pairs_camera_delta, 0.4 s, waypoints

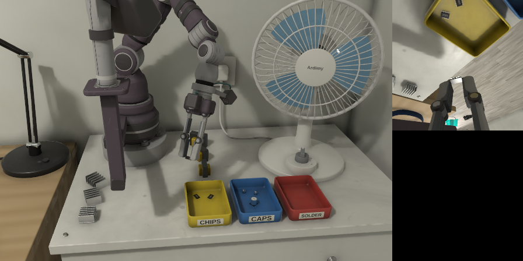R -12 38 708, -22 97 9, 87 23 -44, 13. Camera 1263, 0 -90 -44

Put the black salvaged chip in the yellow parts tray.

position x=+32 y=+79 z=+20 rotation rx=+2.7 ry=+20.9 rz=+6.1 grip=-3
